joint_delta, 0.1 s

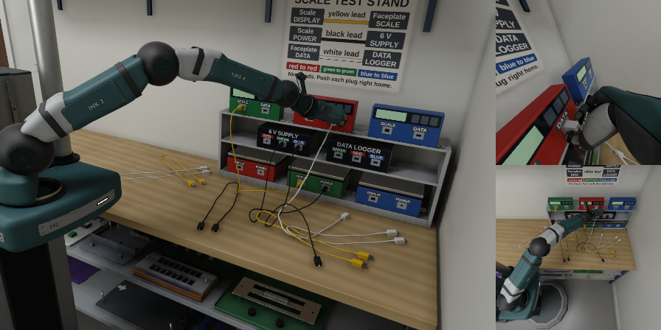R joints -51 52 57 8 72, 569 680 299, -4 85 -52, 100 2 -5, 16, tips 15 26 124, 15 69 125, 6 44 68. Torso joints 638. Base. Camera 798 -457 584, -39 84 -37, 90 44 5

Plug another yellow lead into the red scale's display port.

R510457571470494502t500498500i500500500m500499505 B500500500
